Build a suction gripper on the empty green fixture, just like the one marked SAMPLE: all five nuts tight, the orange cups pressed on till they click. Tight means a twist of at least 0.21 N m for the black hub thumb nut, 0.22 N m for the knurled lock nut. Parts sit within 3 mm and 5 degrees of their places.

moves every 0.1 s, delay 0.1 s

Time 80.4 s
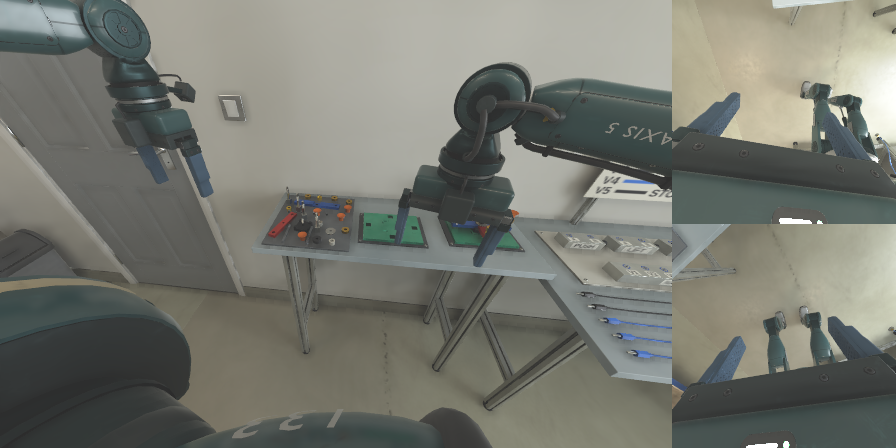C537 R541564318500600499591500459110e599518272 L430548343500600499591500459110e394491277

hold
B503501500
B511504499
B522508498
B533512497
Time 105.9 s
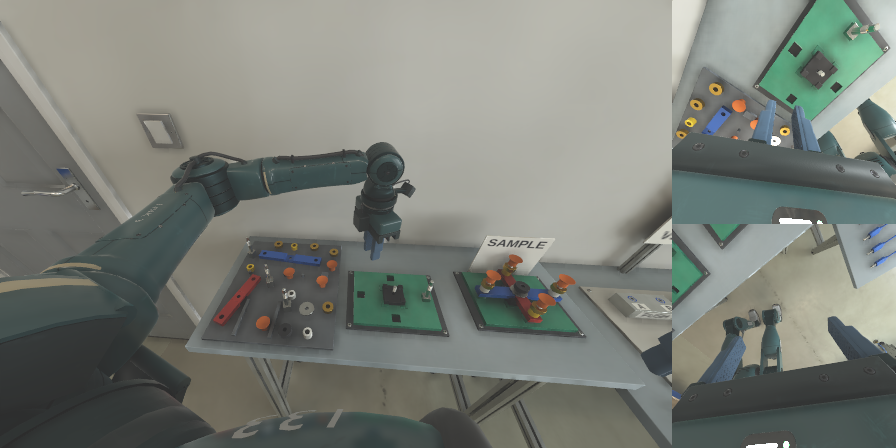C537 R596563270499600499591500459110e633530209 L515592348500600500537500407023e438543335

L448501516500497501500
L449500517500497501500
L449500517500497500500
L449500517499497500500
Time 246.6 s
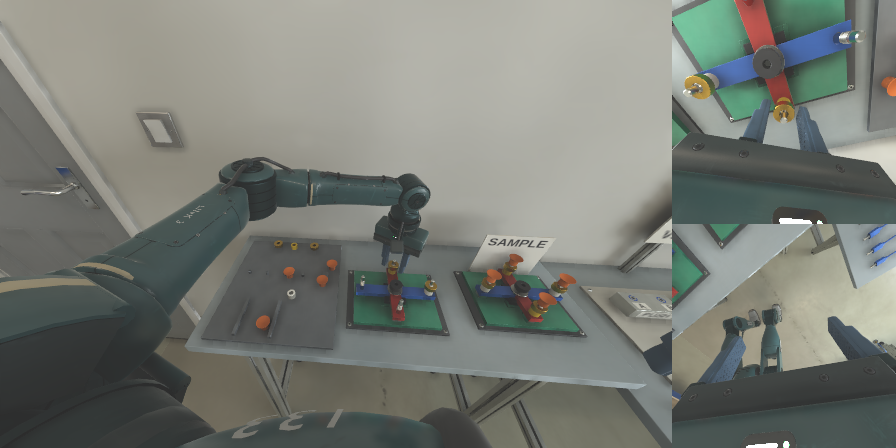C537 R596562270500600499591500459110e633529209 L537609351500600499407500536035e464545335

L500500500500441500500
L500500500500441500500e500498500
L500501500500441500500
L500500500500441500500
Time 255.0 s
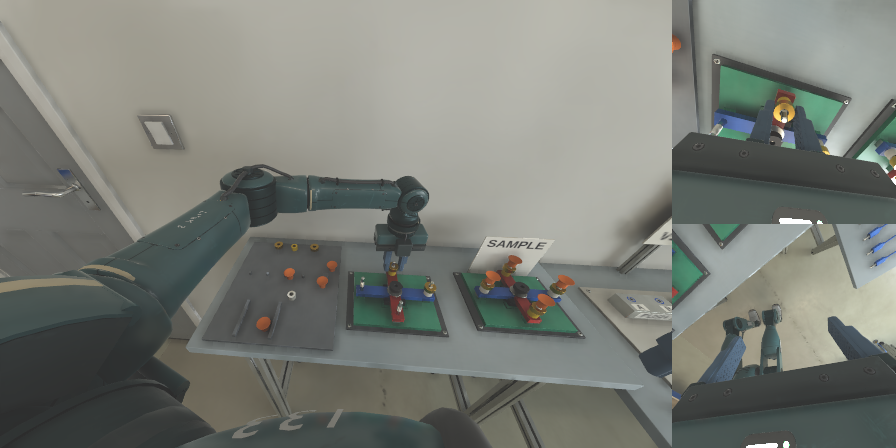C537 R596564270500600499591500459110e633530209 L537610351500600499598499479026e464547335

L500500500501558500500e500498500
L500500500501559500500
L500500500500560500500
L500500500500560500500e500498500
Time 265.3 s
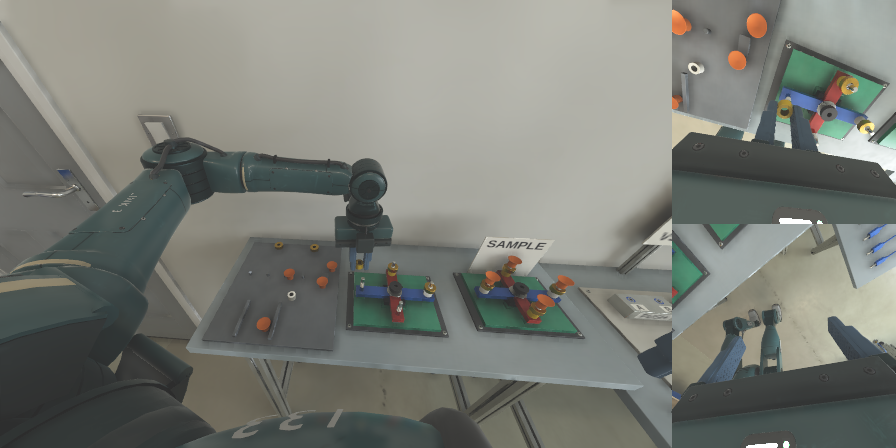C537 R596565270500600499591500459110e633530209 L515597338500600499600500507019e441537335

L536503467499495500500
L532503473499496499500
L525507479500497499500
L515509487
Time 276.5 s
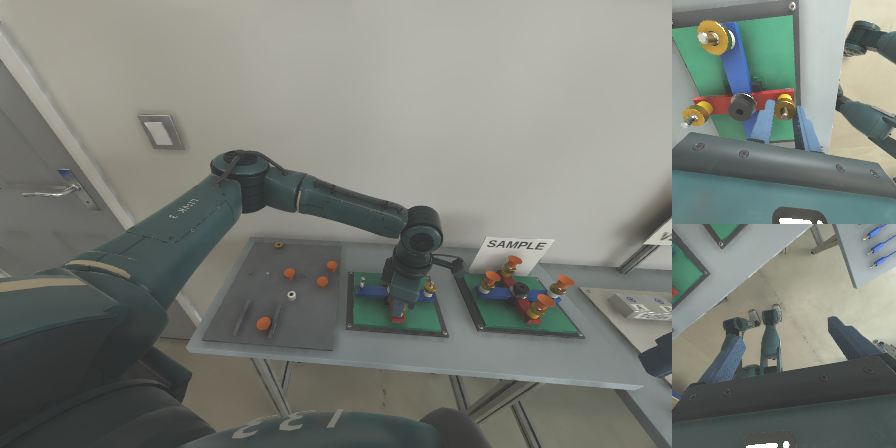C537 R596564270500600499591500459110e633530209 L534610322499600499453499412025e462541335

L502500501500560500500
L502500500500559500500
L502500500500558500500e502499500
L502500500500559500500
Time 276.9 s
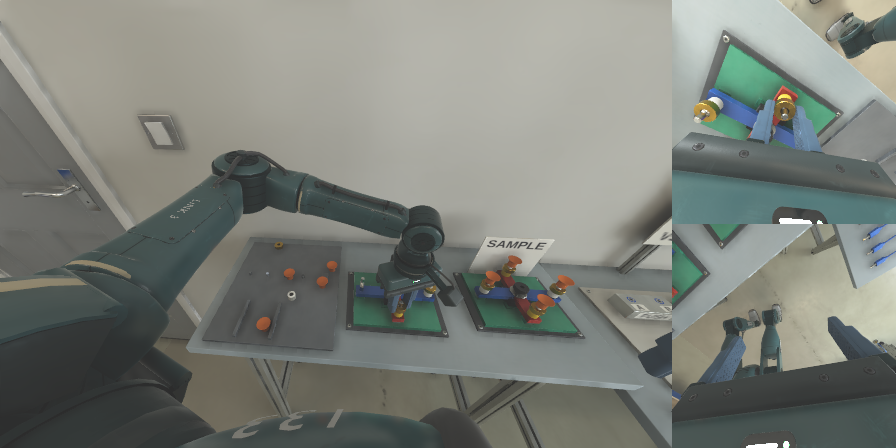C537 R596564270500600499591500459110e633530209 L535610323499600499400499493025e462540335

L502500499500559500500
L502500499500560500500e502499500
L502500499500559500500
L501500498500559500500
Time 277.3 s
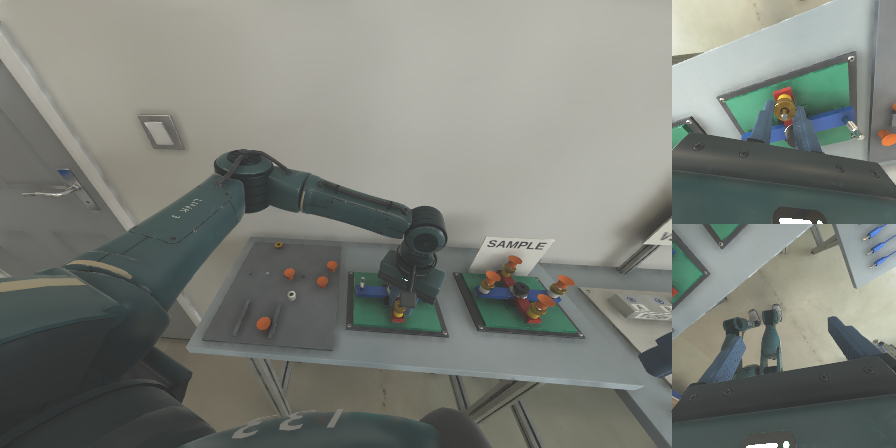C537 R596564270500600499591500459110e633530209 L536610323499600499432500574025e463540335

L501500498500559499500e500499501
L501500498499552500511
L501500499500510500500
L500500500500465500500
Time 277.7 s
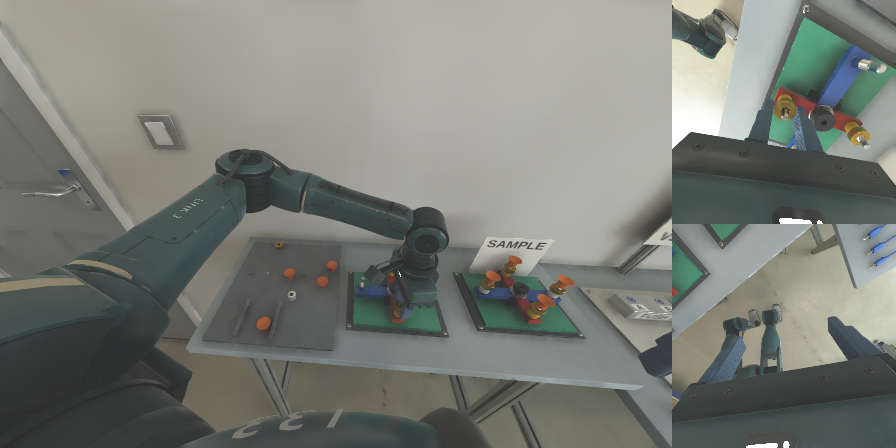C537 R596564270500600499591500459110e633530209 L536610322499600499483500599036e464540335

L499500500500445500500e499499501
L500500500500441500500
L500500500500441500500
L499500500500440500500e499499501
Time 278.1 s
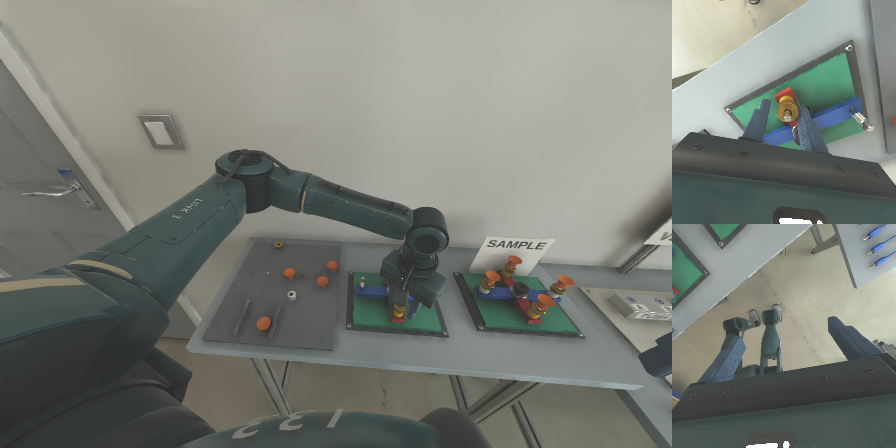C537 R596564270500600499591500459110e633530209 L536610322499600499421500561036e464540335

L499500500500440500500
L499500500500441500500
L499501500500441500500e499499501
L499500500500442500500
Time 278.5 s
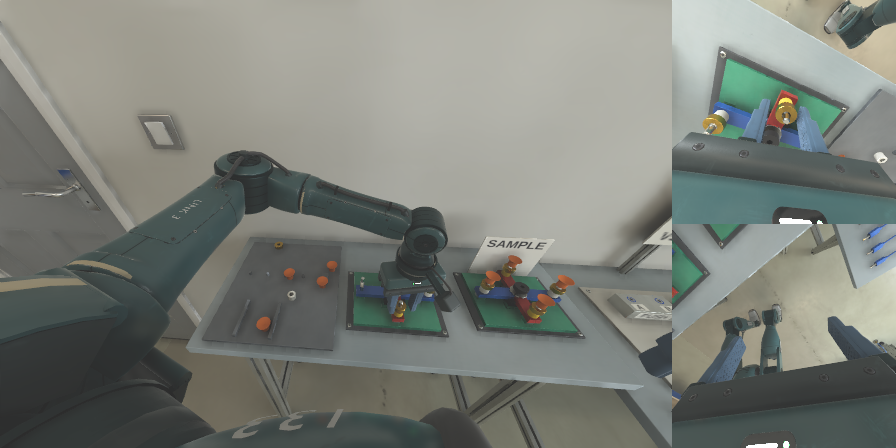C537 R596564270500600499591500459110e633530209 L535610322500600499403500476036e463541335

L499500500499441500500
L499500500499440500500e500502500
L499500500500441501500
L499500500500441501500e501498500
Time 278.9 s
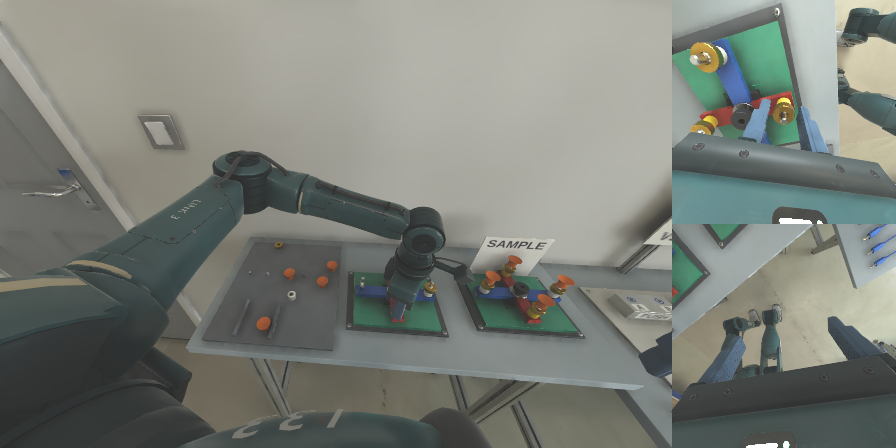C537 R596564270500600499591500459110e633530209 L535610322500600499458499409036e462541335

L499500500500441500500
L500500500500441500500
L500500500500441500500e500501500
L500500500500441500500
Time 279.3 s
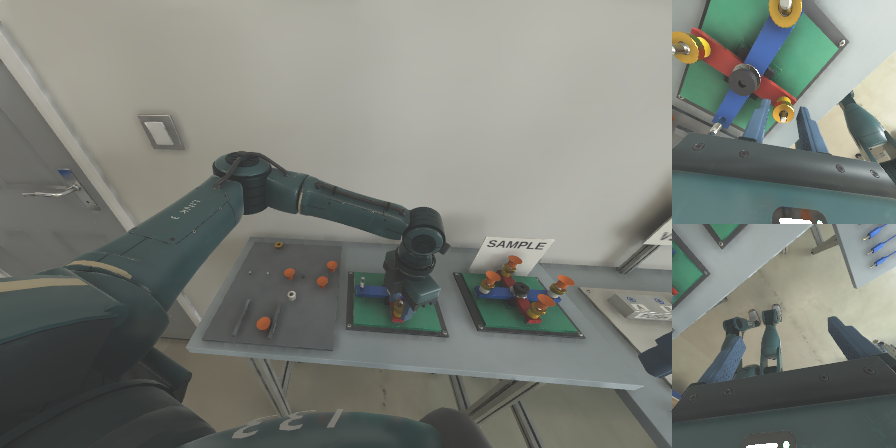C537 R596564270500600499591500459110e633530209 L535610322500600499555499417036e462541335

L500500500500441500500e501498500
L500500500500441500500
L501500500500441500500
L500500500499442500500e500502500
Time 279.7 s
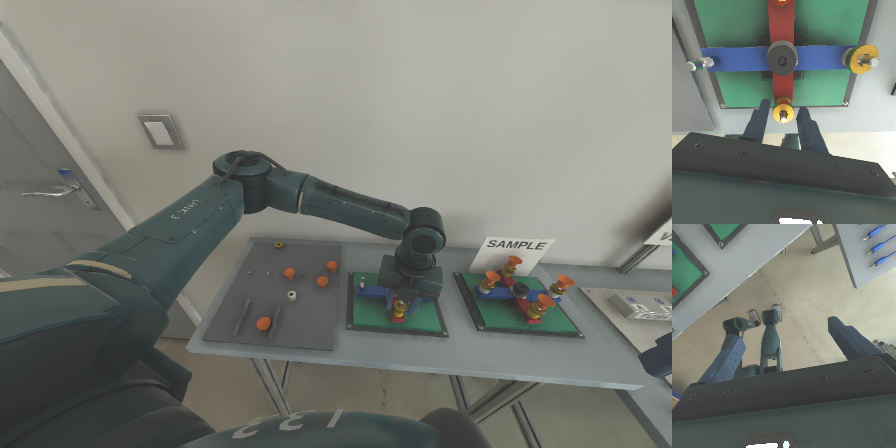C537 R596564270500600499591500459110e633530209 L535610322500600499600500491036e462541335

L500500500500441500500
L500500500500440500500
L500500500500441500500e500501500
L500500501500449500464
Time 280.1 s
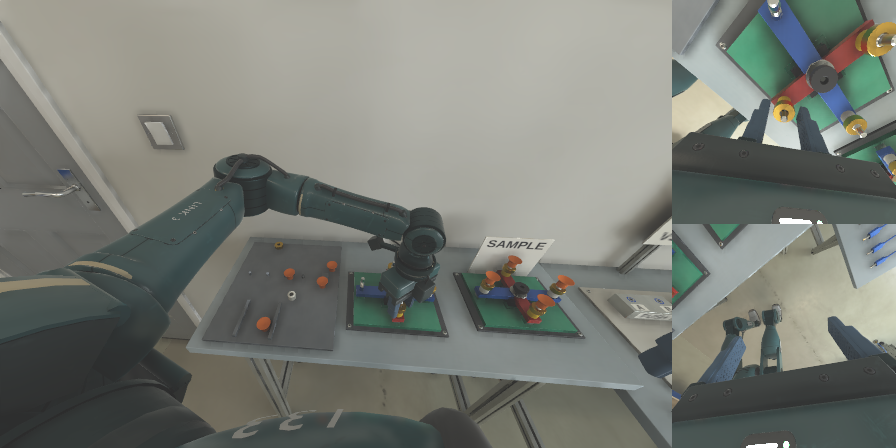C537 R596564270500600499591500459110e633530209 L535610322500600499570501572036e462542335

L500500500500490500500
L500500500500535500500e501497500
L500500500500556500500
L500500500500560500500
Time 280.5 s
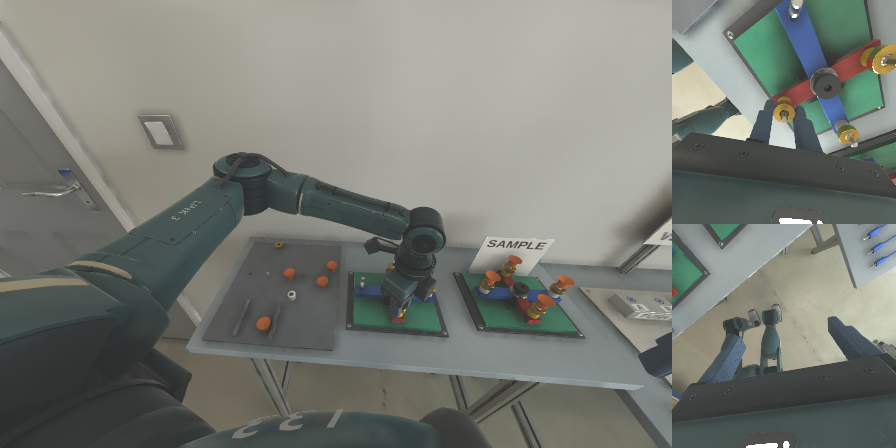C537 R596564270500600499591500459110e633530209 L535610322499600499587501549026e462541335

L500500500500559499500e500499500
L500500500500559499500
L501500500500559499500
L501500500500560500500e501498500
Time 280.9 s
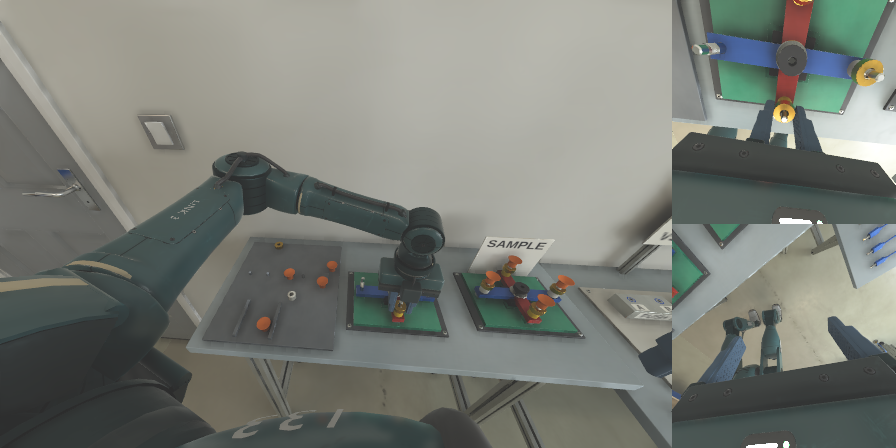C537 R596564270500600499591500459110e633530209 L535610322500600499593500463026e462542335

L501500500500560499500
L501500500500559499500
L501500500500559499500e501498500
L501500500500560499500
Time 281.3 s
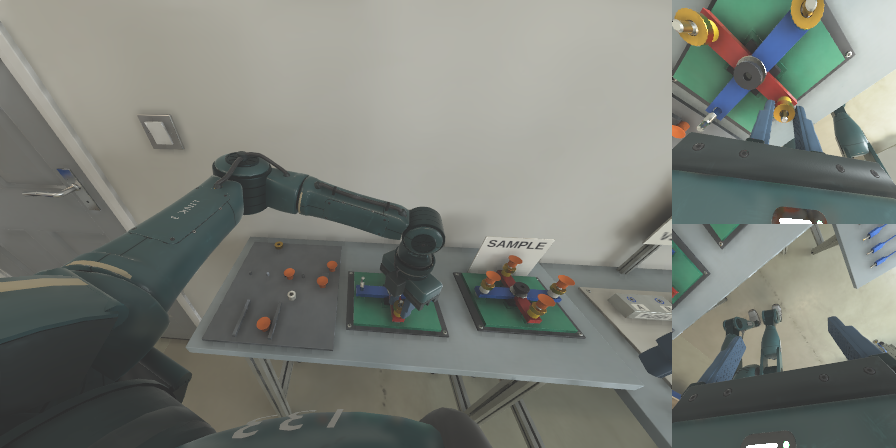C537 R596564270500600499591500459110e633530209 L535610322499600499540499408026e462541335

L501500500500559499500
L501500499500559499500
L501500499500559499500e501498500
L501500499500559500500
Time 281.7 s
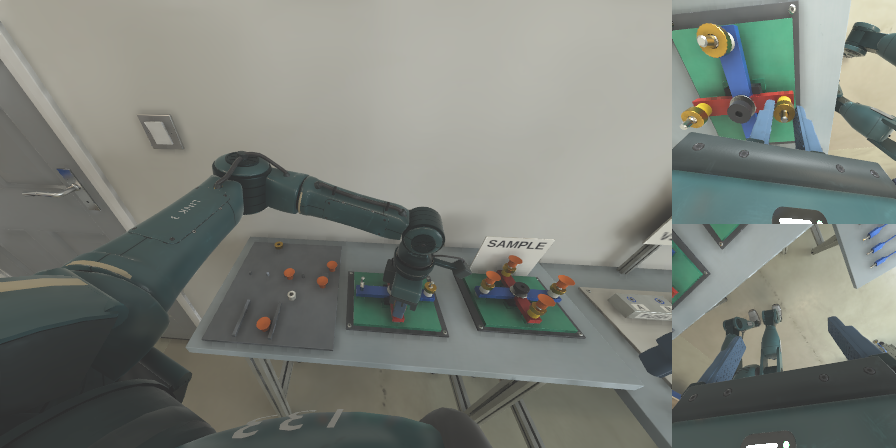C537 R596564270500600499591500459110e633530209 L535610322499600499453499412026e462541335

L501500499500559500500
L501500499499559499500
L501500499499560499500e501499500
L501500499500559499500
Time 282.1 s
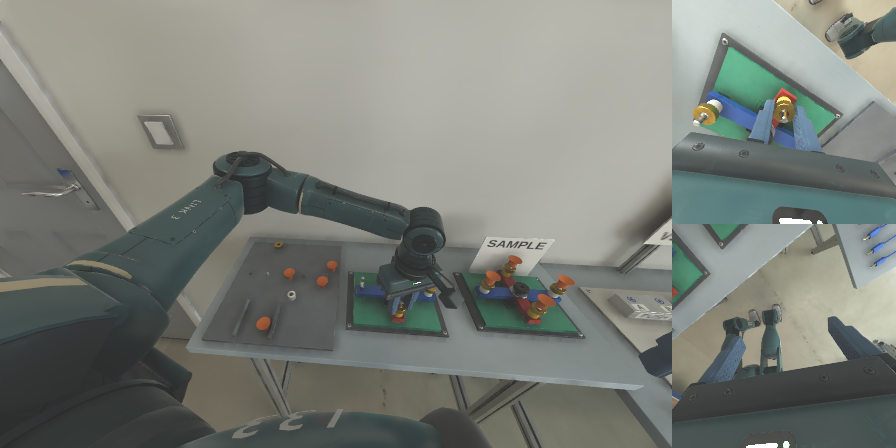C537 R596564270500600499591500459110e633530209 L535610322499600499400499493026e463541335

L500500499500559500500
L500500499500559500500e501499500
L500500499500560499500
L500500499500560499500
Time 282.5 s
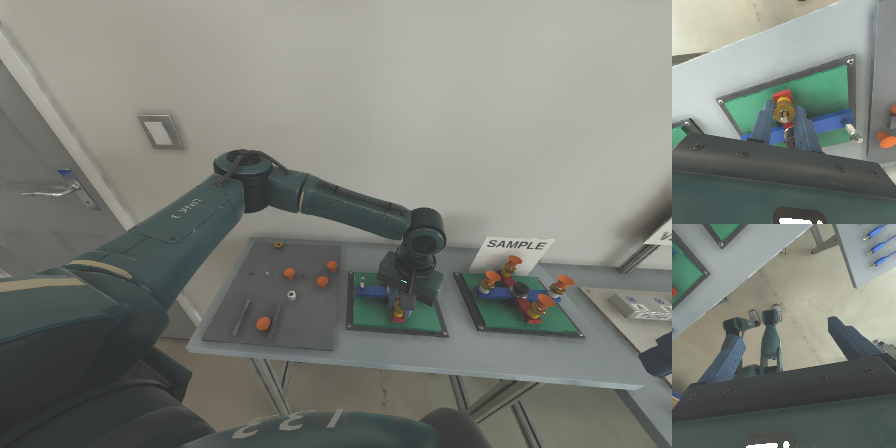C537 R596564270500600499591500459110e633530209 L535610322499600500433500574026e463540335

L500500499499558500500e500499501
L500500500499555500500
L500500500500534500500
L500500500500513500500
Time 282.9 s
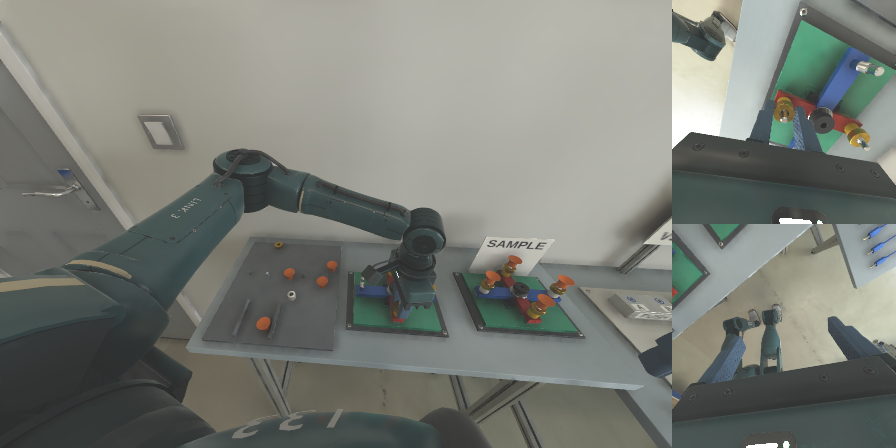C537 R596564270500600499591500459110e633530209 L535610322499600499499501600026e463540335

hold
hold
L500500500500475500510
L500500500500450500500e499499501
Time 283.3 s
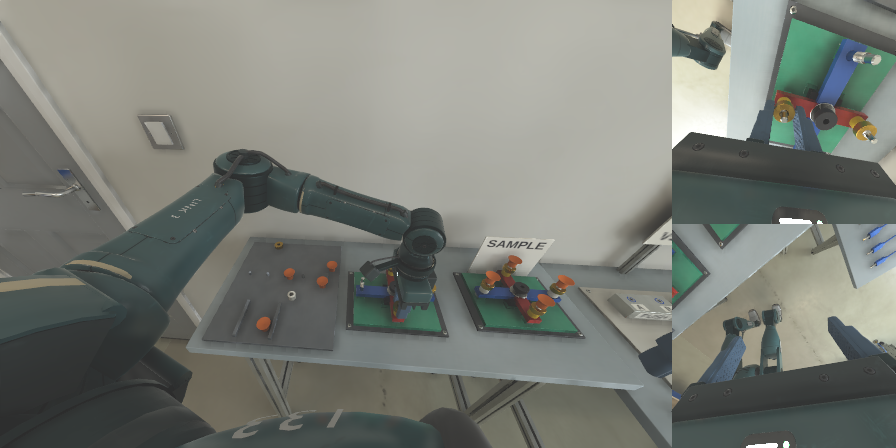C537 R596564270500600499591500459110e633530209 L535610322499600499486501599030e463541335

L500500500500442500500
L500500500500441500500
L500500500500441500500e499498501
L500500500500441500500
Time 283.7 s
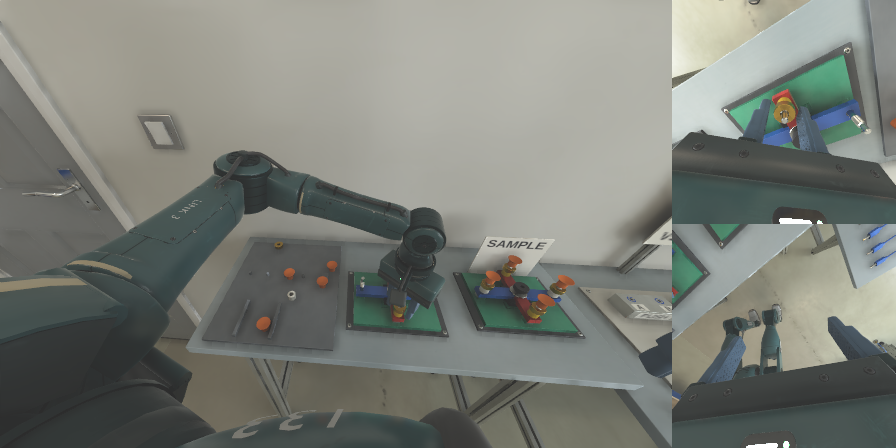C537 R596564270500600499591500459110e633530209 L535610322499600499414500552036e463540335

L500500500500441500500
L500500500500441500500
L500500500500441500500e501499500
L500500500500441500500
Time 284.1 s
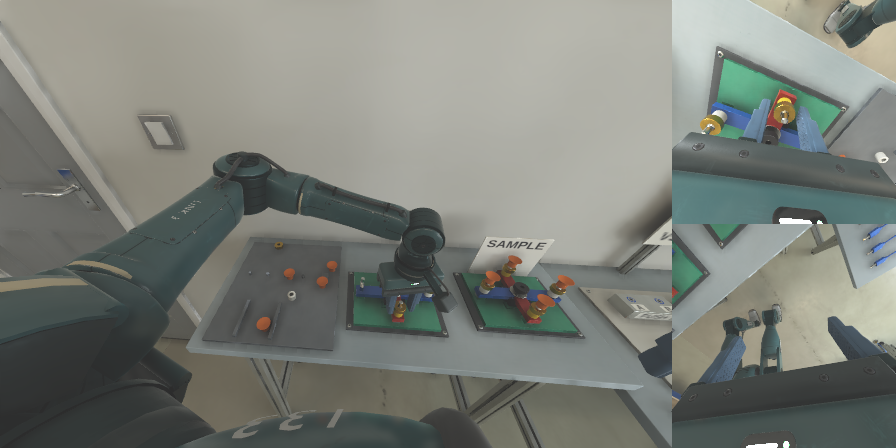C537 R596564270500600499591500459110e633530209 L535610322500600499406500465036e462541335

L500500500500441500500
L500500500499440501500e501500500
L500500500499440501500
L500500500500441500500
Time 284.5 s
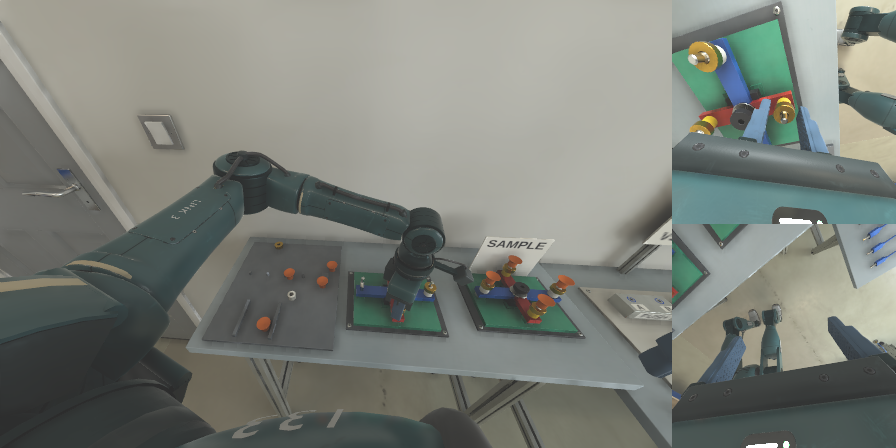C537 R596564270500600499591500459110e633530209 L535610322499600499469498405036e463541335

L500500500500442500500e500500500
L500500500500440500500
L500500500500441500500e501498500
L500500500500440500500
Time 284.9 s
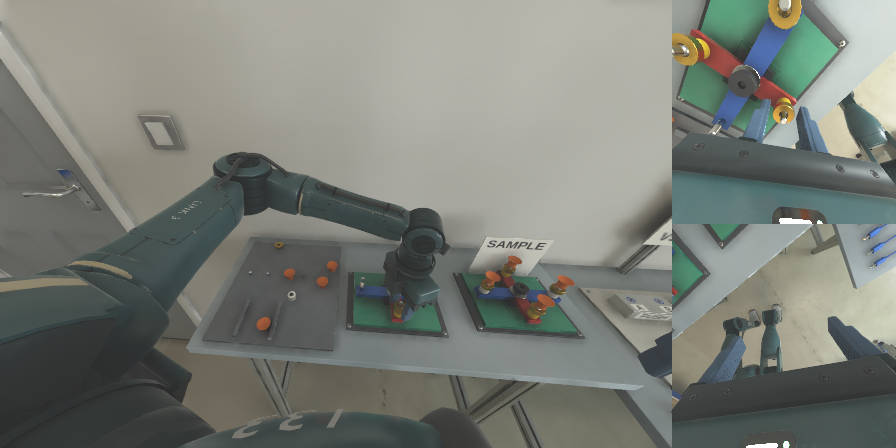C537 R596564270500600499591500459110e633530209 L535611322500600499555499416036e462541335

L500499500500441500500
L500500499499441500500e500501500
L500500500500441500500
L500500500500441500500
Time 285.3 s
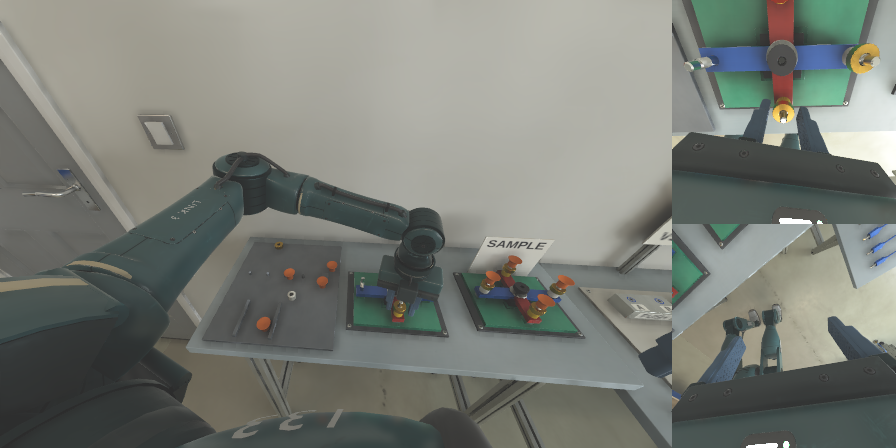C537 R596564270500600499591500459110e633530209 L535610322500600499598500480036e462542335

L500500500500441500500e500502500
L500500500500449500464
L500500500500490500500
L500500500500535500500e501496500
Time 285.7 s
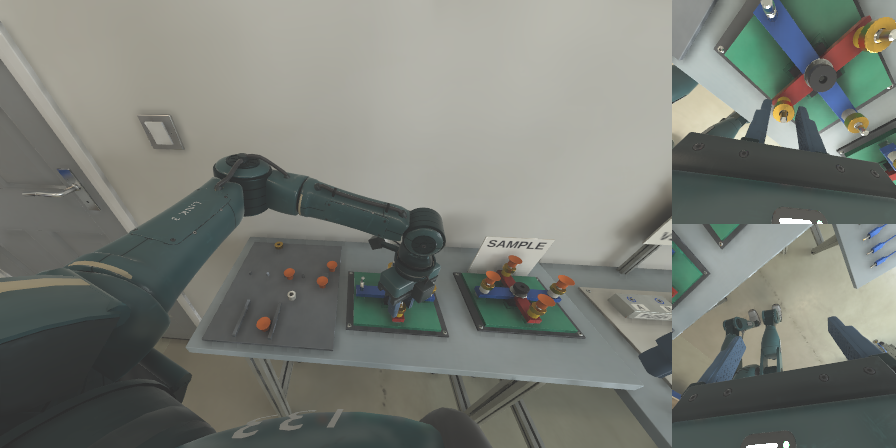C537 R596564270500600499591500459110e633530209 L535610322500600499588500547027e462542335

L500500500500555500500
L500500500500559500500
L500500501500560500500
L500500501500560500500e501497500
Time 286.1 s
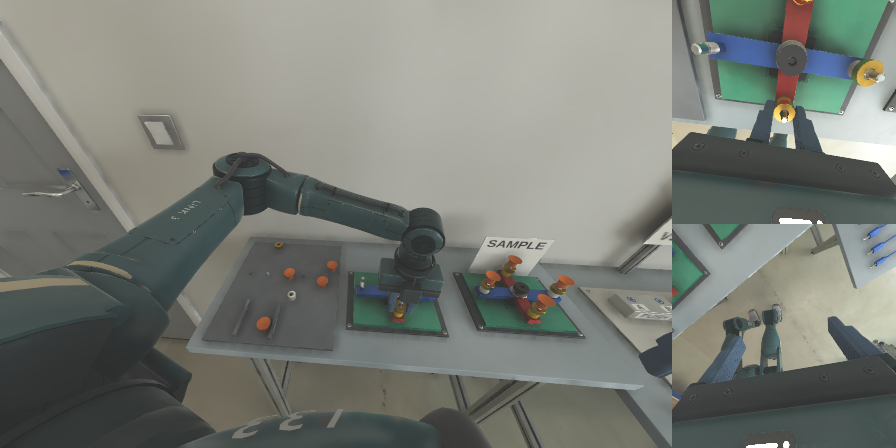C537 R596564270500600499591500459110e633530209 L535610322500600499597500474026e462542335

L501500501500560500500
L501500500500559499500
L501500500500559499500
L501500500500560499500e501497500
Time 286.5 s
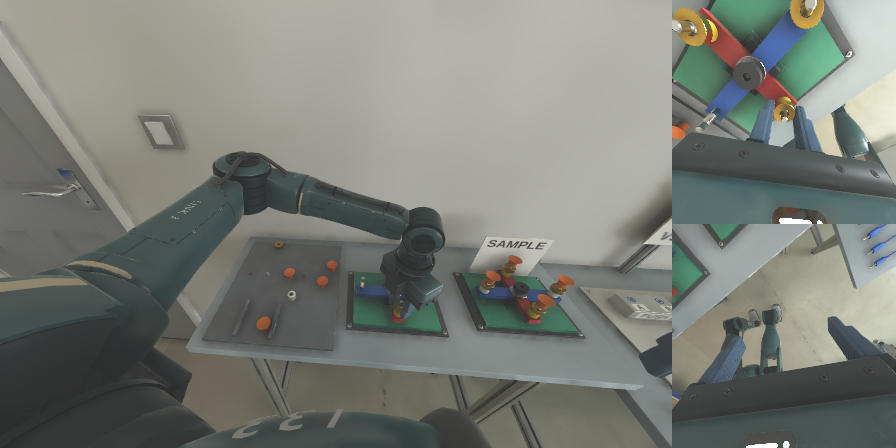C537 R596564270500600499591500459110e633530209 L535610322499600498540499408026e462541335

L501500500500560499500
L501500500500559499500
L501500499500559499500
L501500499500558499500e501498500
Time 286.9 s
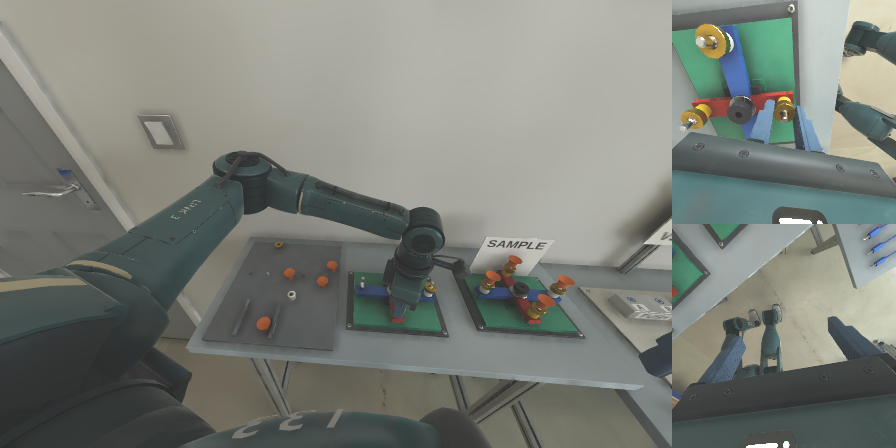C537 R596564270500600499591500459110e633530209 L535610322499600499444498417026e462541335

L501500499500559499500
L501500499500559499500
L501500499500559499500e501499500
L501500499500560499500
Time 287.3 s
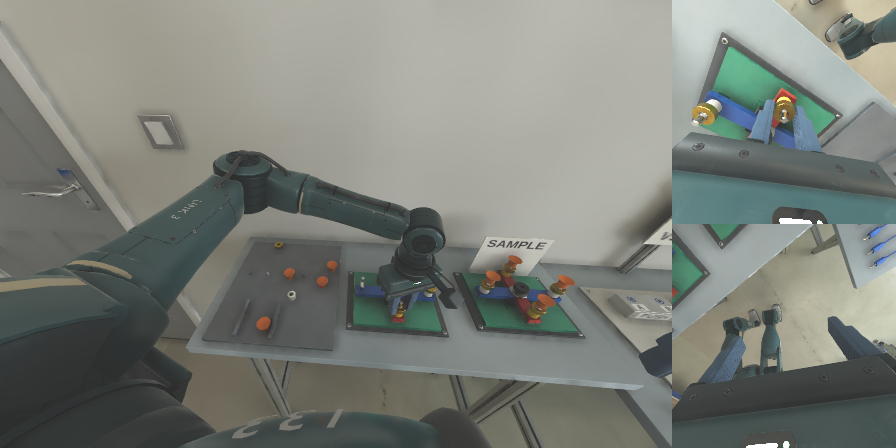C537 R596564270500600499591500459110e633530209 L535610322499600499402499482026e463541335

L501500499500559499500
L500500499500558499500
L500500499500559499500e500498501
L500500499499560500500
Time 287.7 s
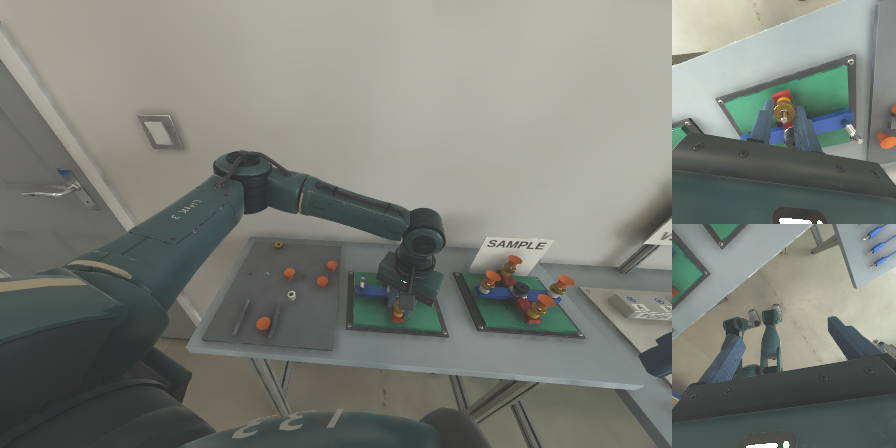C537 R596564270500600499591500459110e633530209 L535610322500600500432500573026e463540335

L500500499500560500500
L500500499500555500500
L500500499499534500500
L500500500499512500500e500497501
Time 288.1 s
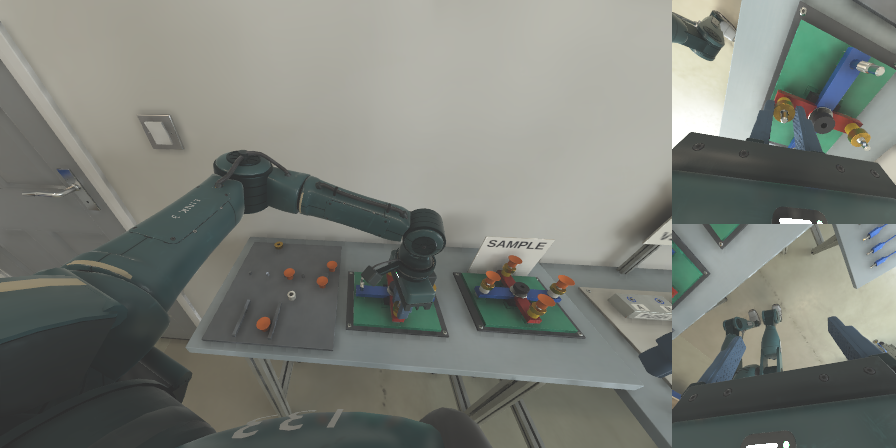C537 R596564270500600499591500459110e633530209 L535611322499600500499500600026e463541335

hold
hold
L500500499500475500510
L500500499500450500500
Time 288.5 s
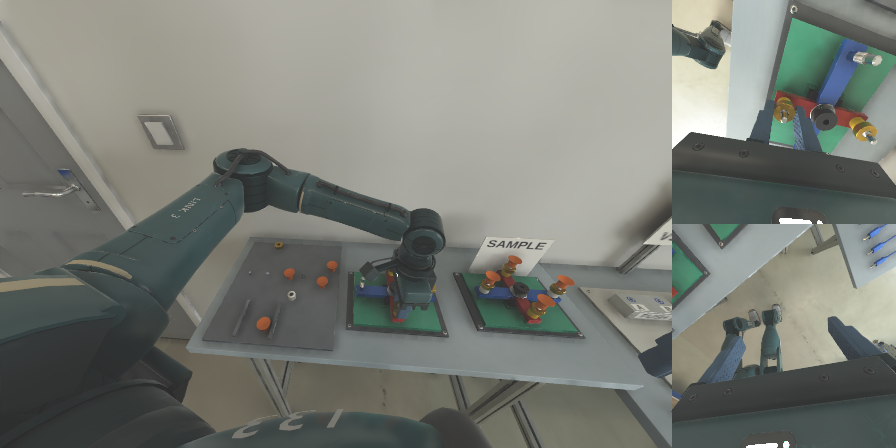C537 R596564270500600499591500459110e633530209 L535611322499600500486500599026e463540335

L500500500500442500500e499500501
L500500500499441500500
L500500500499441500500
L500500500500440500500e499498501
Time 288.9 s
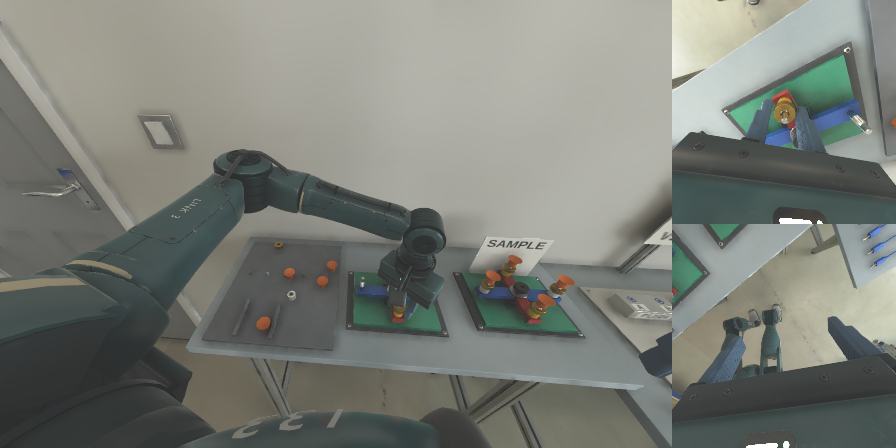C537 R596564270499600499591500459110e633530209 L535610322499600499421500561036e463540335

L500500500500441500500
L500500500500442500500
L500500500500440500500
L500500500500440501500e501499500
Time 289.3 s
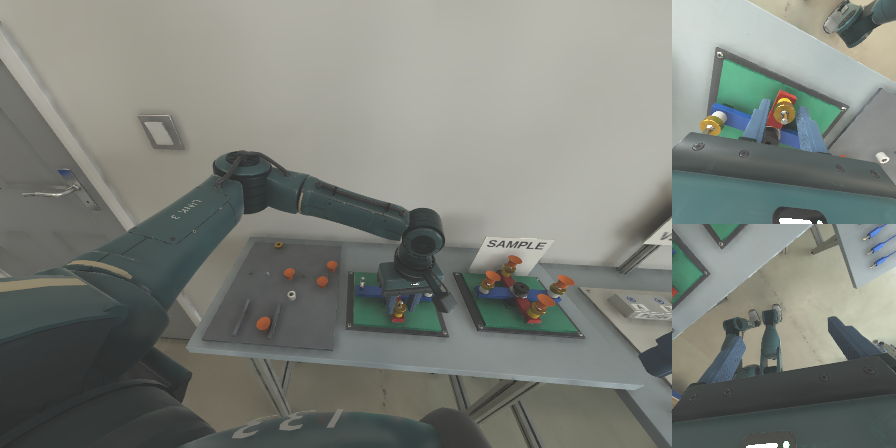C537 R596564270500600499591500459110e633530209 L535611322500600499406500465036e462541335

L500500500500441501500
L500500500500441500500
L500500500500441500500e500501500
L500500500500441500500
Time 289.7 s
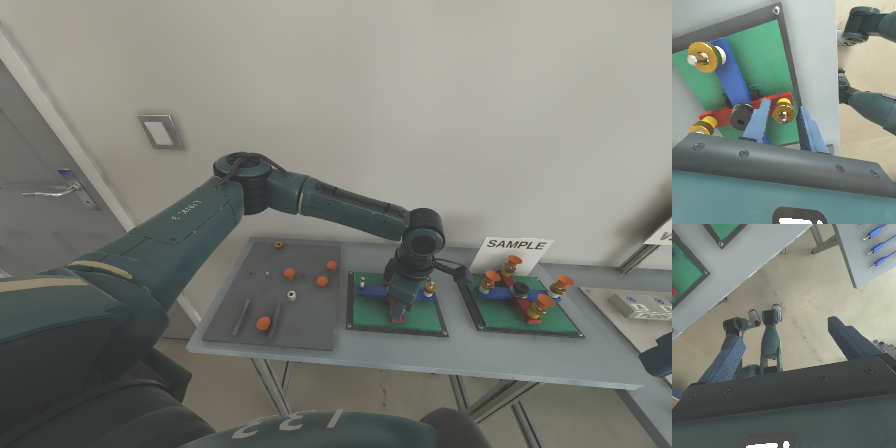C537 R596564270500600499591500459110e633530209 L535611322500600499469499405036e462541335

L500500500500441500500e501498500
L500500500500440500500
L500500500500441500500
L500500500499441500500e500501500
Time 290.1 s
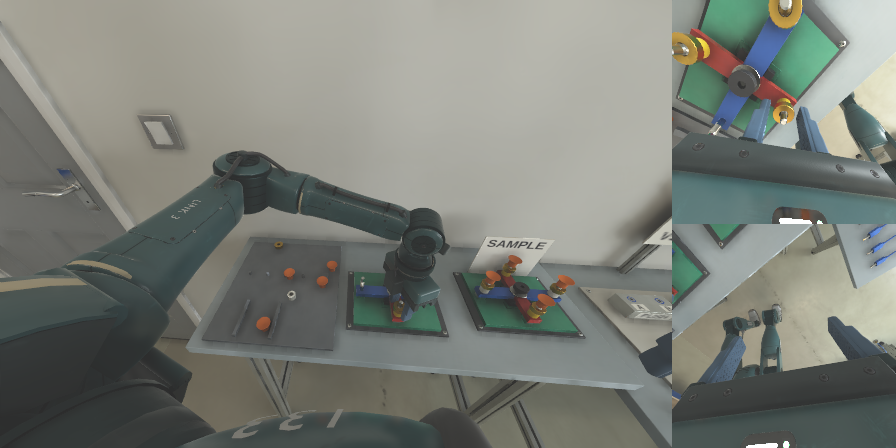C537 R596564270500600499591500459110e633530209 L535610322500600499554500416036e462542335

L500500500499440500500
L500500500500440500500
L500501500500441500500e500501500
L500500500500441500500
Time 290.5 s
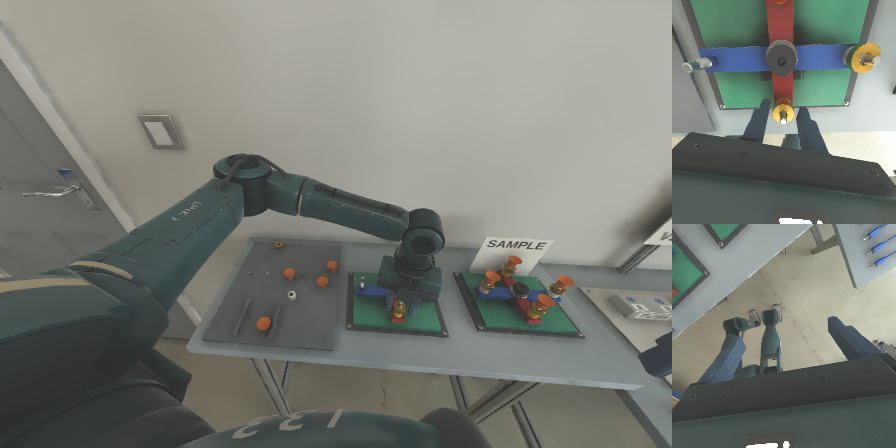C537 R596564270500600499591500459110e633530209 L535611322500600499600500491036e462542335

L500500500500441500500e500500500
L500500500500449500464
L500500500500491500500
L500500500500535500500e501497500
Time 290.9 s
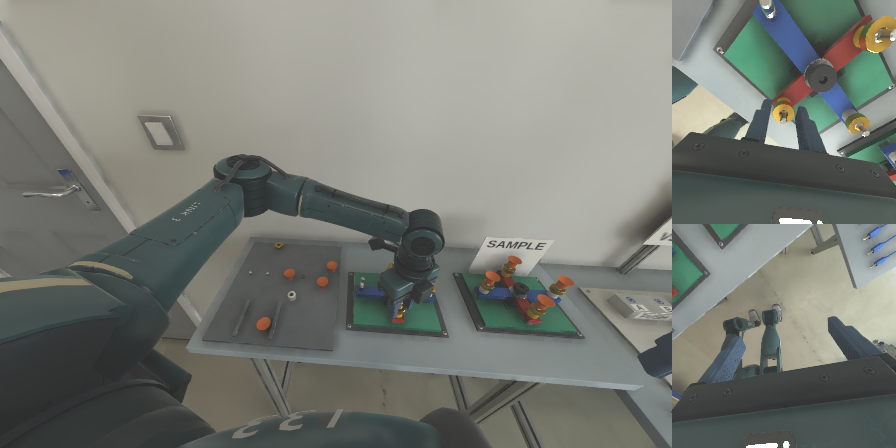C537 R596564270500600499591500459110e633530209 L535611322500600499585500552028e462543335

L500500500500556500500
L500500500500559500500
L500500500500559500500
L500500500500560500500e501497500
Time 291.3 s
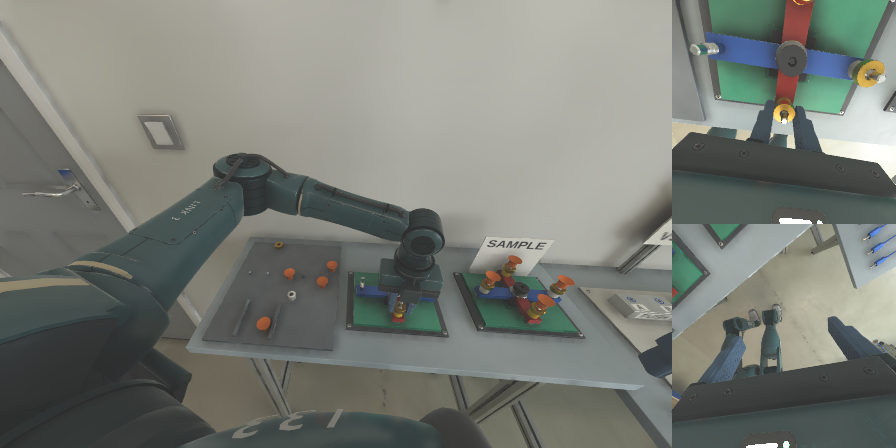C537 R596564270500600499591500459110e633530209 L535611322500600499593500463025e462542335

L501500500500559500500
L501500500500560500500
L501500500500558499500
L501500500500559499500e500499500
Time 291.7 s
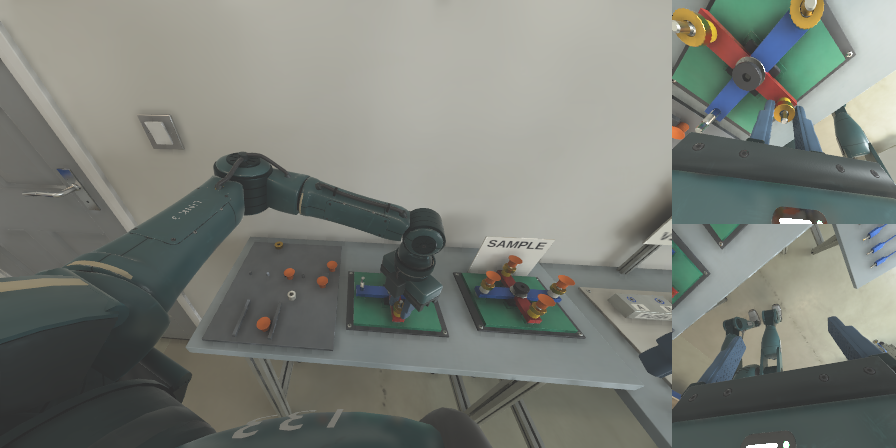C537 R596564270500600499591500459110e633530209 L535611322499600499530499404025e462542335

L501500500500560499500
L501500500500560499500
L501500500500558499500e501497500
L501500499500560500500
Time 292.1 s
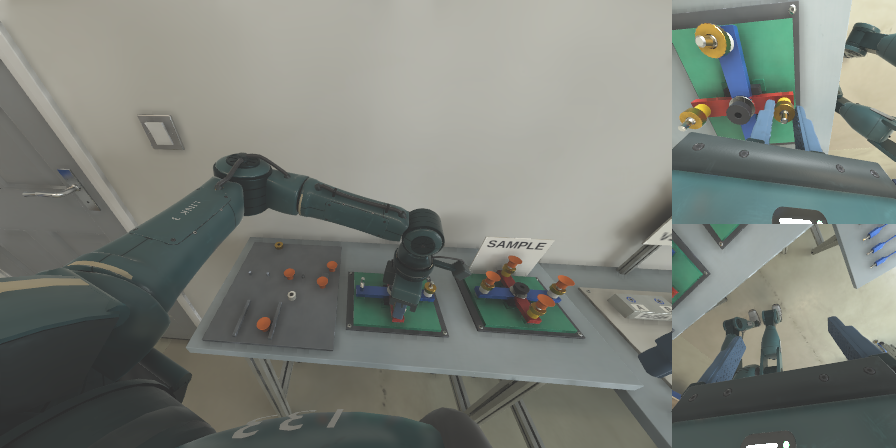C537 R596564270500600499591500459110e633530209 L535611322500600499444499417025e462541335

L501500499500560500500
L501500499500559499500
L501500499500559499500e501498500
L500500500500561500500
